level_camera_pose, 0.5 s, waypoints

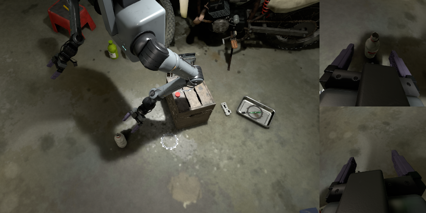R -701 1174 837, -73 58 -36, -44 0 90, 94. L -207 1369 541, -66 57 -49, -60 0 80, 94. Base. Camera 1613, 0 90 45, 100 0 0
R325793459427558464456500590094 L448842385434557451440500580094 B500500500

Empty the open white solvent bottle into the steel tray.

L446878385434557451440500580094
